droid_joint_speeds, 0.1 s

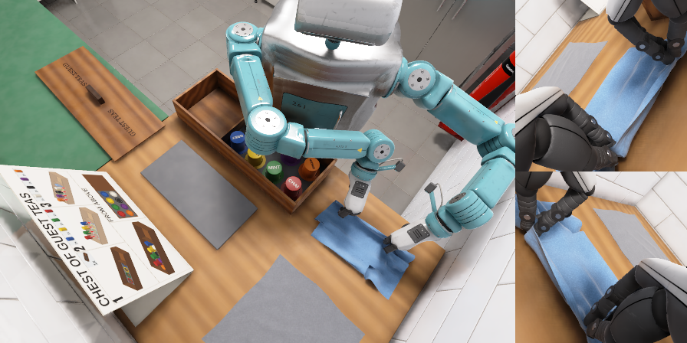R joints 106 -20 -95 86 57 -99 112, 443 167 35, 0 0 -100, 99 -12 0, 0, tips 14 43 123, 21 50 125, 2 49 124. L joints 63 72 -44 113 89 -63 -14, 510 295 35, 0 0 -100, -67 75 0, 0, tips 15 -42 125, 23 -51 126, 5 -50 125. Torso joints 173. Base. Camera 775 -49 844, -43 -8 -90, -25 97 3

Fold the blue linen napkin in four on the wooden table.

[-0.03, -0.03, -0.04, 0.07, -0.04, 0.04, -0.01, 1.00, 0.000, 0.000, 0.000, 0.000, 0.000, 0.000, 0.000, 0.000, 0.000, -0.12, 0.17, 0.01, 0.11, 0.06, 0.14, -0.04, 1.00, 0.000, 0.000, 0.000, 0.000, 0.000, 0.000, 0.000, 0.000, 0.000, 0.000, 0.000, 0.000, 0.00]
